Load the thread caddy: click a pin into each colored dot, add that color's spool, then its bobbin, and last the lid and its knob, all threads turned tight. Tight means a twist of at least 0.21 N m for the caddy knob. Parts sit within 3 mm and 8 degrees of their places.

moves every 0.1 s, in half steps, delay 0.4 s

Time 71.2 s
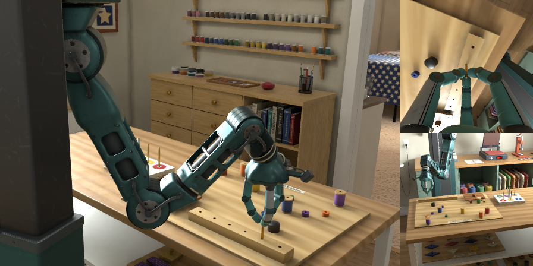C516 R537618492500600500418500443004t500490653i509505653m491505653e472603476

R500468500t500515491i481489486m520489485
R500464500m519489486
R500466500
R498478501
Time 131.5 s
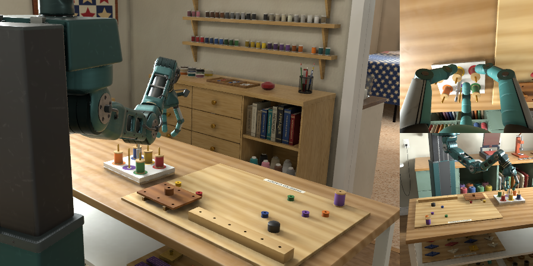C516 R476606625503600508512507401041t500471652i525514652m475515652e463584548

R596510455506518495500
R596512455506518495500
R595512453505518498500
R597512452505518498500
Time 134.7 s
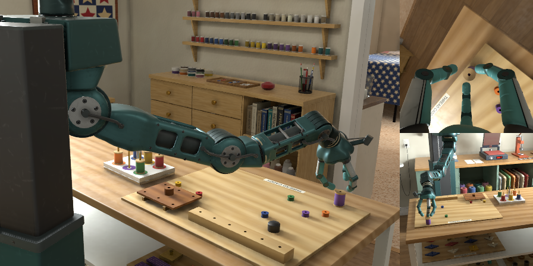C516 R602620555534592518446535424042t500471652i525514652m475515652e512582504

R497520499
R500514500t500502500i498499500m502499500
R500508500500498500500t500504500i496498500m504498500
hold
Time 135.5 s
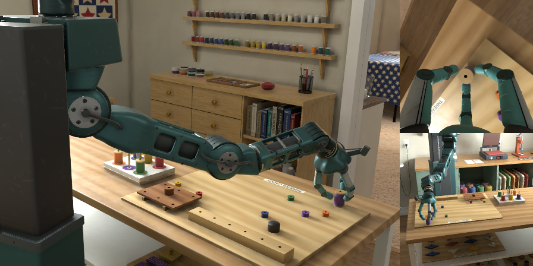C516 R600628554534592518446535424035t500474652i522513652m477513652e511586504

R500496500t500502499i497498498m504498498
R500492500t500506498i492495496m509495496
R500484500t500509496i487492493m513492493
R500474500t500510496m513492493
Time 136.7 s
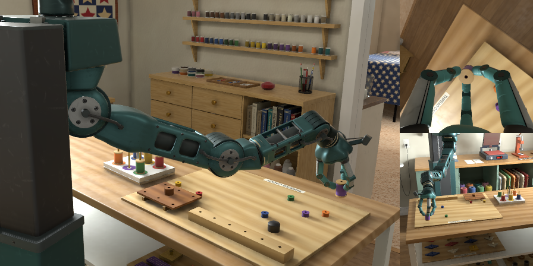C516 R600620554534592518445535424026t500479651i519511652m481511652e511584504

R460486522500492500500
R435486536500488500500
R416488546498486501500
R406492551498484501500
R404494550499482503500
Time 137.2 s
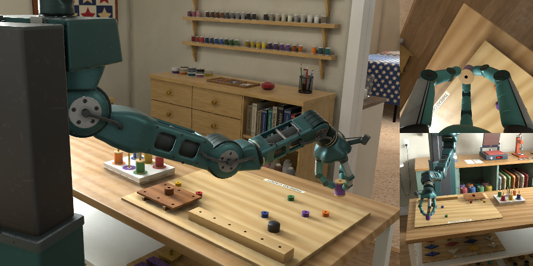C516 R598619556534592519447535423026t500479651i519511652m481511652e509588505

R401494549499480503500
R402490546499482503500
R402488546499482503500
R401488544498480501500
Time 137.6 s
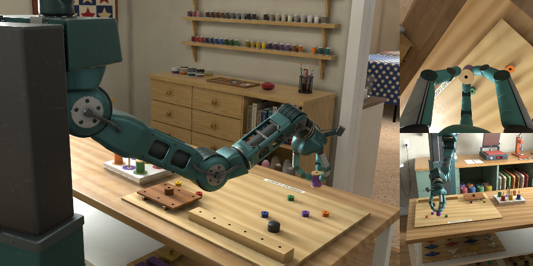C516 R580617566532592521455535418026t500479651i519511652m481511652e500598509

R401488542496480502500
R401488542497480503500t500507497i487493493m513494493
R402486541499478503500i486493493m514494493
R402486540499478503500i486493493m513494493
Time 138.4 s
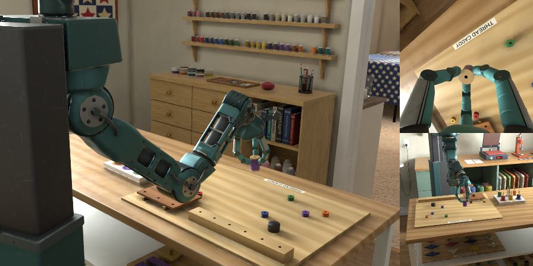C516 R537612585523593528481532407026t500479651i518511652m481511652e484607518

R398486532499476503500i487493494m514494494
R398486532498476501500i487493494m514494494
R399484530498476501500i487493494m514494494
R397486529498476501500i487493494m514494494
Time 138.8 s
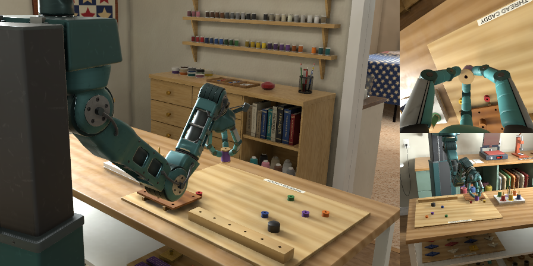C516 R515609593518594530496531405026t500479651i518511652m481511652e476609523

R397486529498476501500m514494493
R396488527498476501500m514494493
R395488525498476501500m514494493
R395490525498476501500i487493494m514494494
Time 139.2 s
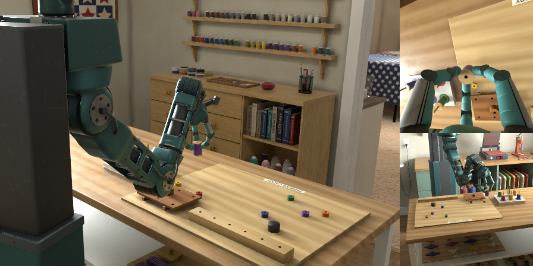C516 R492606600512594531513530405026t500479651i518511652m481511652e467608529

R397492524498476501500i487493494m514494494
R398494522498476501500i487493494m514494494
R408498519499478503500m514494493
R423502515499482503500m514494493
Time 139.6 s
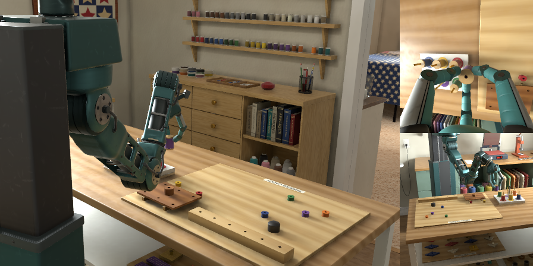C516 R469603606507595532530528409026t500479651i519511652m481511652e458606534

R445510509498486501500m514494493
R464512507500490500500i486493493m514495493
R482510504i486493494m514495494
Ri486493494m514495494
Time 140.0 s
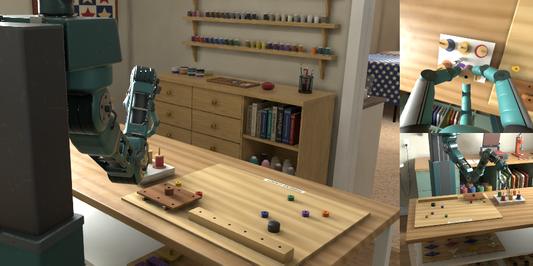C516 R448602610501595531544528415026t500479651i519511652m481511652e449605538

Ri486493494m514495494
Ri486493493m514495493
Ri486493493m514495493
Ri486493493m514495493
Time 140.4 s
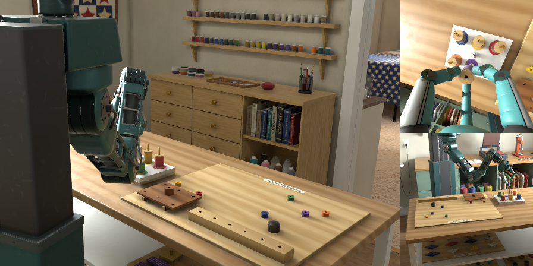C516 R442605612499595531549527417026t500479651i519511652m481511652e446605538

R500504500i486494493m514495493
R500512500i486494494m514495494
R499516498i486494494m514495494
R499514498i486494494m514495494
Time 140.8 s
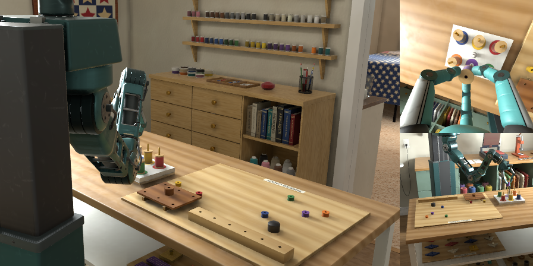C516 R442605612499595531549527417026t500479651i518511652m481511652e447605537

R500510500i486494493m514495493
Ri486494493m514495493
Ri486494493m514495493
Ri486494493m514495494
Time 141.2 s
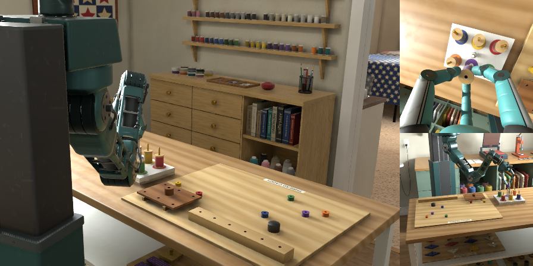C516 R442607611499595531549527417026t500479651i518511652m481511652e446607536

Ri486494493m514495494
R500508500i486494493m514495494
R500522500i486494494m514495494
R500536500i486494494m514495494
R500546500i486494494m514495494
R500548500i486494494m514495494
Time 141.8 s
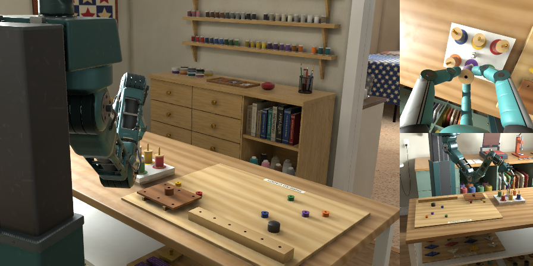C516 R442608612499595531549527417026t500479651i518511652m481511652e446608536

R500546500i486494493m514495494
R500536500i486494493m514495494
R500526500i486494493m514495494
R502516499t500503499i493497497m507498497
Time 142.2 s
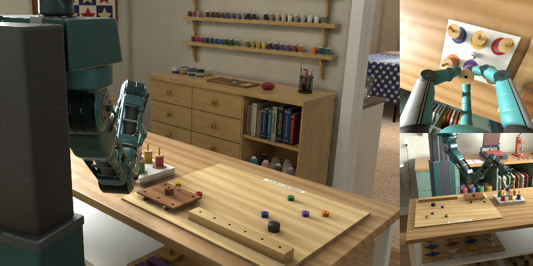C516 R442616612499595530549527417026t500479651i518511652m481511652e446612531

Rt500501500i500500501m501500500
R500500500t500499500i501500500m499500500
Rt500498500i501501500m499501500
Ri501501500m498501500
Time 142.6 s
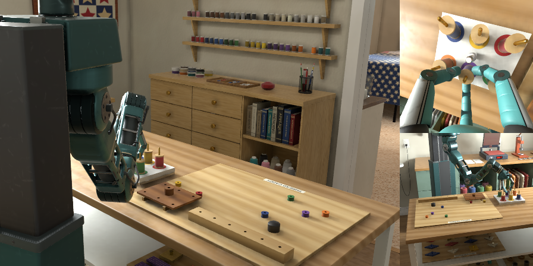C516 R442623612499595531549527417026t500479651i518511652m481511652e446615528

Ri501501500
Rt500499500
R499486498i501501500
R499462498t500498500i502501500m499501500
R502432499t500498501
R504410500t500498501
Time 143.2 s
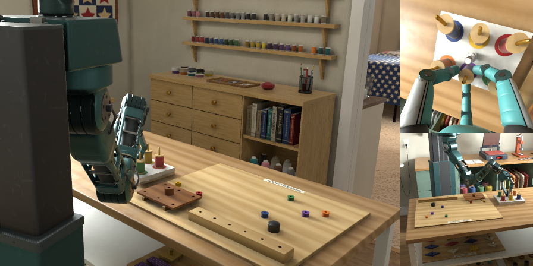C516 R442624612499595531549527417032t500477652i521512652m479512652e445615528

R522406495498506501500t500500501i499499500m501499500
R550422484494514501500t500504499i494496498m506497498
R578450474494520501500t500501500i499499500m501500500
R597482468495524502500t500505498i494497498m506497498
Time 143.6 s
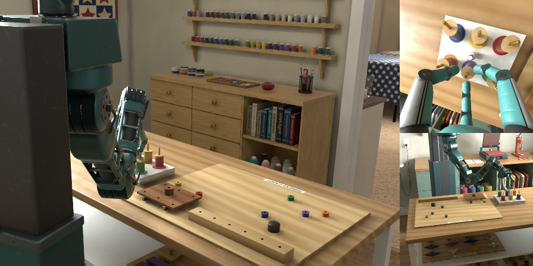C516 R442613611499595531549527417035t500475652i522513652m478513652e446609534

R603506465495526502500t500500501i501501501m499501501
R605514464494528501500t500503499i497498499m503498499
R602516463494528501500t500498501i503501501m497501501
R601518461495528502500m498501501
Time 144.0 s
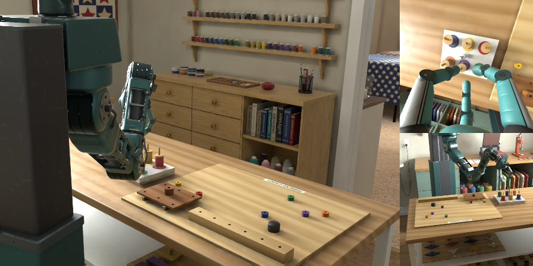C516 R454599607501596528539525411029t500476652i519511652m480511651e454603538

R602520459495530502500
R602522459495530502500
R600522460495528502500
R598522459494528501500
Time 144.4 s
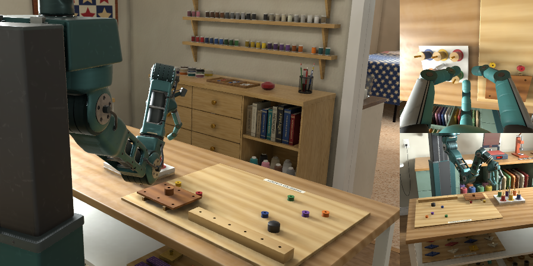C516 R477602599505597523520522404027t500478652i519511651m481511651e465605533

R596524455494528501500
R596524455495528502500
R597526452495528504500
R597524452495528502500
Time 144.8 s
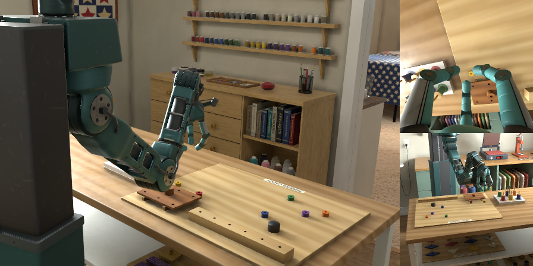C516 R499607590507598518498518402031t500476652i520512652m480512652e474606527

R596524450495528502500
R594524451496526502500
R595524449497526503500
R595522447497526503500
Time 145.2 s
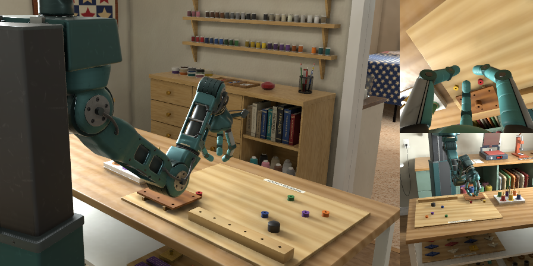C516 R520612579507599512477514404031t500476652i520512652m480512652e483606521

R594520445495526504500
R593520443495526502500
R593516443496524502500
R592516441497524503500
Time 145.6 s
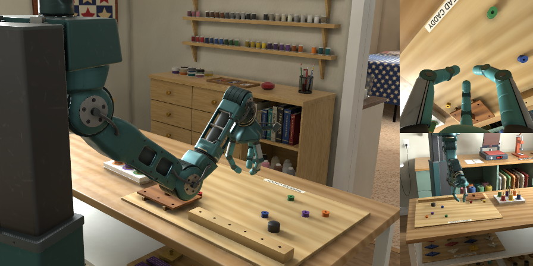C516 R540618568506599508458510410031t500476652i520512652m480512652e491604514

R591514440497524503500
R590510438497524503500
R583508441497522503500
R573508448498518501500
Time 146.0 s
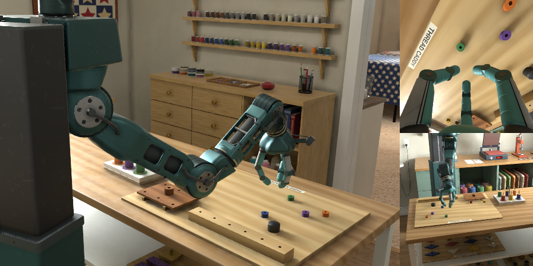C516 R560622556504600504441505419031t500476652i520512652m480512652e501598509

R556512459498514501500
R538514472498510501500
R521512484500506500500
R508506494
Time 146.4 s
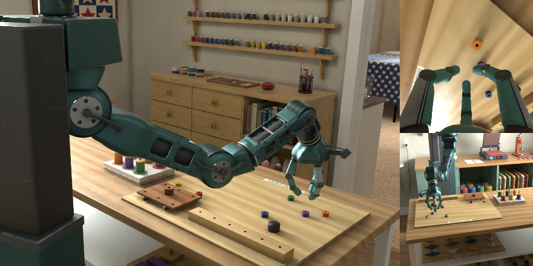C516 R579624543501600501428501430031t500476652i520512652m480512652e510588503

hold
hold
hold
R500500500
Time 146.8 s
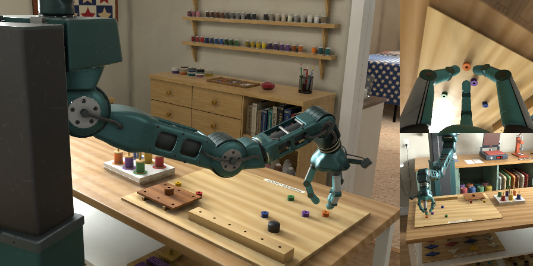C516 R586627537500600500424500435031t500476652i520512652m480512652e513583501

R500502500
R500510500
R500522500
R500528500
R500528500
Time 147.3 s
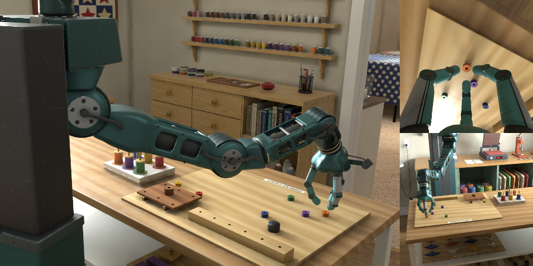C516 R586627537500600500424500435031t500476652i520512652m480512652e513583502

R500520500
R500514500t500503500i498499500m502499500
Rt500505500i497498500m504498500
R500502500
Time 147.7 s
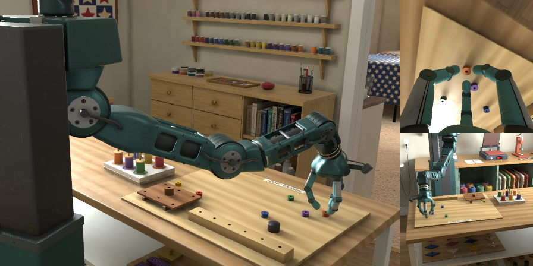C516 R586632537500600500424500435031t500476652i520512652m480512652e512585501

Rt500505500i496498500m504498500
Rt500505500i497498500m504498500
Rt500505500i497498500m504498500
Rt500505500i496498500m504498500
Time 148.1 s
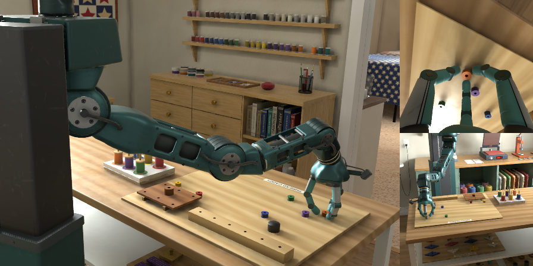C516 R586634537500600500424500435026t500479652i519511652m482511652e512585501

R500498500498500501500t500501499i498499499m502499499
R500494500t500504498i494497497m506497497
R501484502t500507495i490494494m510494494
R500474500t500509495i490494494m511494494
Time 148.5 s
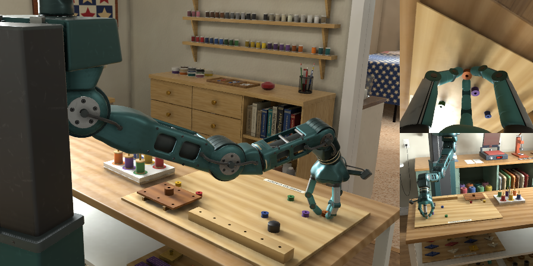C516 R586634537500600501424501435018t500484653i516509652m485509653e512585501

R500468500t500508496
R500470500m509495495
R500482500
R500494500
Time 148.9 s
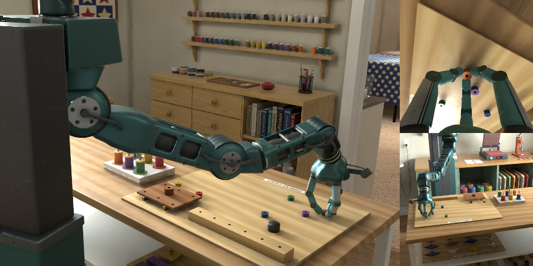C516 R587632537500600500424500435016t500485652i515509652m486508652e513584502

hold
hold
R481490515500496500500
R461482531500490500500
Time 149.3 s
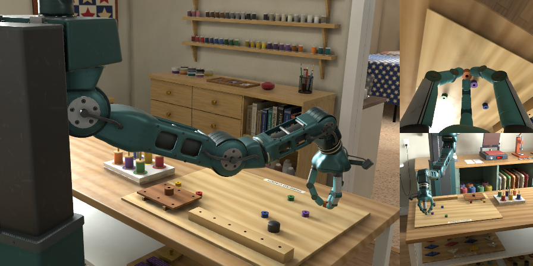C516 R587627537500600500424500435016t500485652i515509651m486508652e513583502

R439484549500484500500
R424490560500480500500
R413492565500478500500
R411490566500476500500
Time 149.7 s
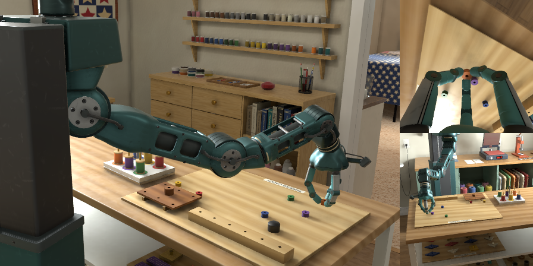C516 R583625540500600500426500432016t500485652i515509651m487508651e511585503

R410488564500474500500
R410488562499474503500
R410486562499476503500
R410484562501476502500
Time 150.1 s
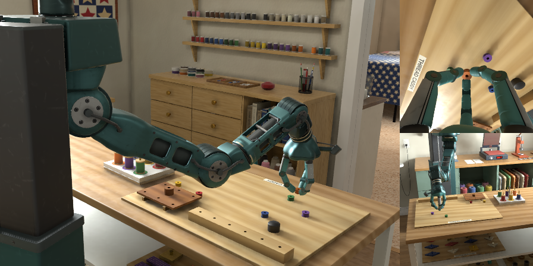C516 R565623554501600500438501421016t500485652i515509651m487508651e503594510

R408484559500474500500
R409482556500472500500
R407480557501472502500
R407480557501474502500
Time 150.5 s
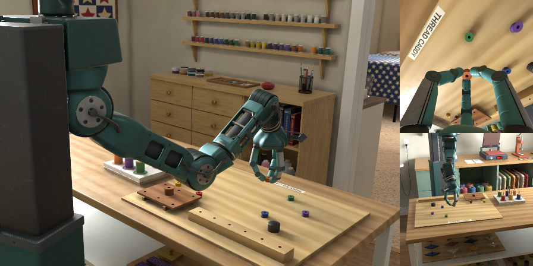C516 R545620568501600500454500411016t500485652i515509651m487508651e494598517

R406478555500474500500
R405478553498472501500
R405478551500472500500
R403478552501472502500
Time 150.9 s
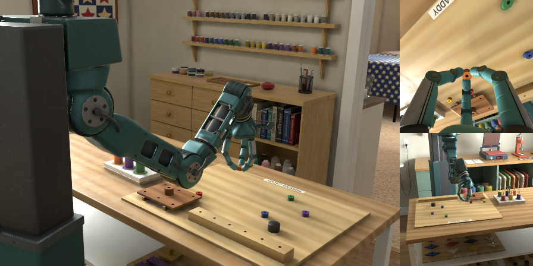C516 R526616580501600500473501404016t500485652i515509651m487508651e486600524

R404480550501472502500
R404480550500472500500
R403480548500474500500i491493496
R400480547500474500500i491493496
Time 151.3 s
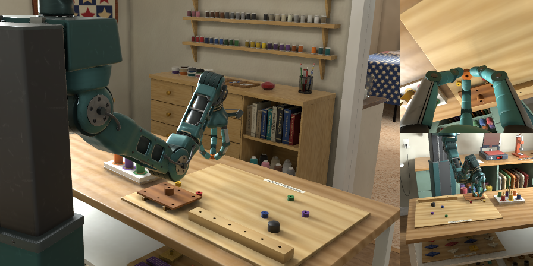C516 R505611591501600500494500400016t500485652i515509651m487508651e477598532

R401482544501472502500i491493496
R401482542501472502500i491493495
R401484542500474500500t500506498i492494496m507496497
R398484541500474500500t500505498i494495496m505497497
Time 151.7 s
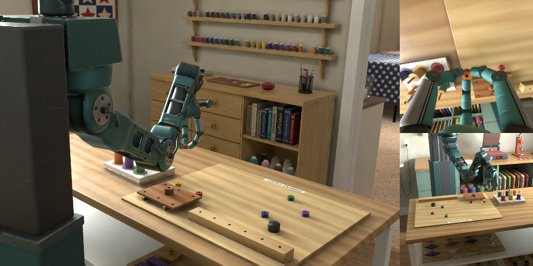C516 R484607602501600500514500401016t500485652i515509652m487508651e467595540

R398486541501474502500i494495497
R397490539501474502500i494495496
R398496537500474500500i494495497
R402502535502474499500i494495497
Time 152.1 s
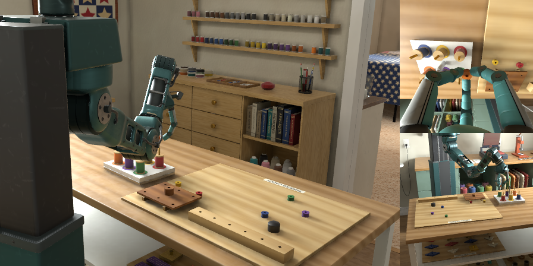C516 R462603611501600500534500406016t500485652i515509652m486508652e456589547

R416518529503480501500i494494496m506496497
R437534521501486502500t500506497i494494496
R465542511501492502500i493494496m507496497
R488538503t500507497i493494496
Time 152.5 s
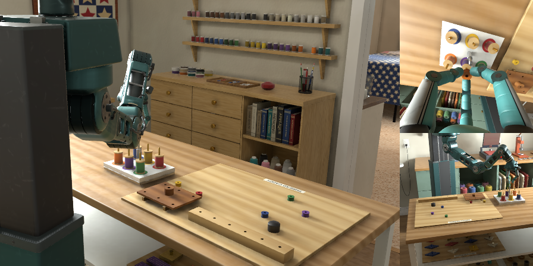C516 R440602620501600500552500414016t500485652i515509652m486508651e445583551

R500524500i493494496
Ri492493496m508495496
Ri492493496
Ri492493496
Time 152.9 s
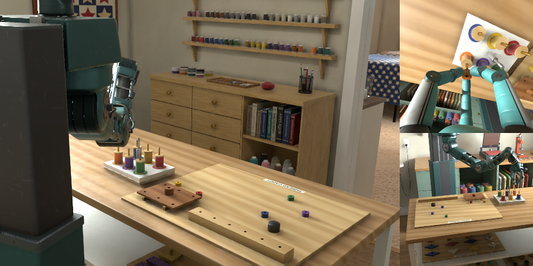C516 R431610623500600501558500418016t500485652i515509652m486508652e440585550

Rt500507497i491493495m508495496
R502508499i491493495
R502514499i491493495m509495496
R500514500t500508497i491493495
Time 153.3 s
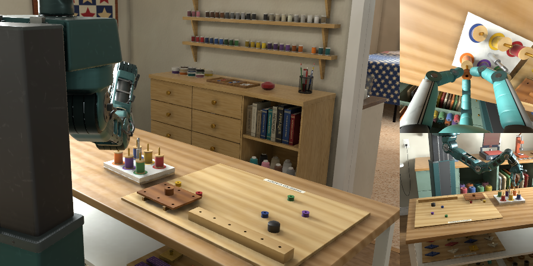C516 R431611623500600501558501418016t500485652i515509652m486508652e440586550

R500510500t500508496i491493495
R500506500i491492495
Ri491492495
Ri491492495
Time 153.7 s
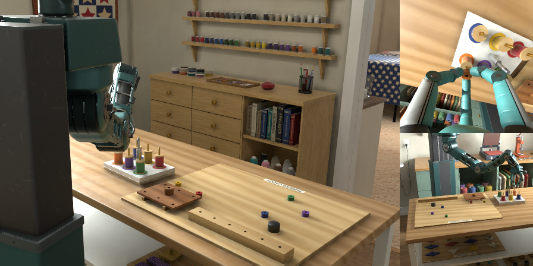C516 R431613623500600501557501418016t500485652i515509652m486508652e440587550

R500500500i491492495
R500502500i491492495
R500512500i491492495
R500522500i491492495
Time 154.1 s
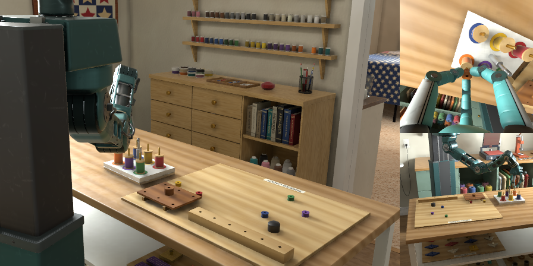C516 R431614623500600501557501418016t500485652i515509652m486508652e440588549

R500524500i491492495
R500520500t500506498i493494496m507496497
R500512500500498500500t500502499i498498499m502499499
Rt500499500i501500500m499500500
Rt500499500i501501500m499501500
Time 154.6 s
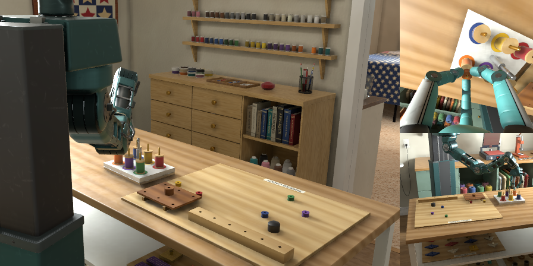C516 R431618623500600501557501418016t500485652i515509652m486508652e440589549

Rt500498500i502501500m498501500
Rt500498500i502501500m497501500
Rt500497499i503501499m497502500
Ri501501500m496502501
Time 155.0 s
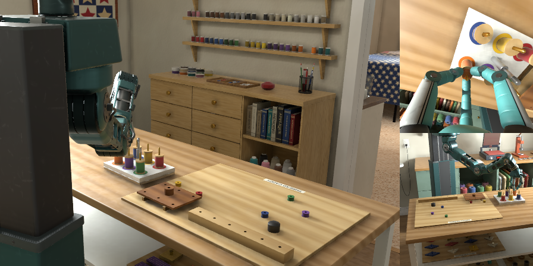C516 R431619623500600501558501419018t500483652i516509652m486508652e440590548

Rt500498500
R500494500t500498501
R500474500t500498501
R502448499
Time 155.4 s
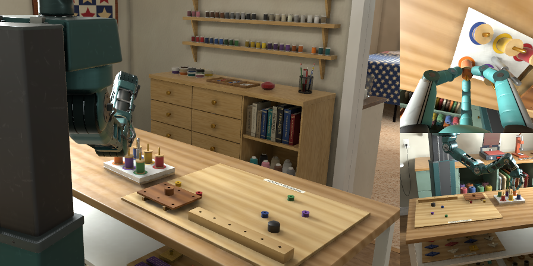C516 R431619623500600501558501419024t500481652i518511651m483510652e440590548

R516426491500502500500i501500500
R533420481500506500500t500498500i502501500m498501500
R560440467500512500500t500498500
R583472454498518501500
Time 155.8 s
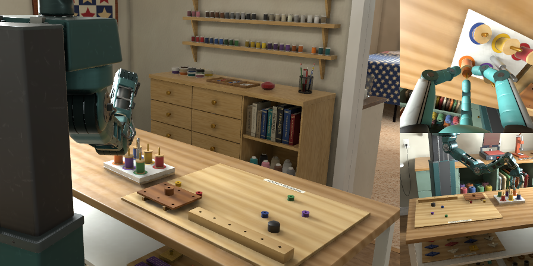C516 R431612622500600501558501419027t500478652i518511652m481511652e441587549

R595498447497520499500
R595510447499520498500
R593516443498522501500
R592518441498522501500
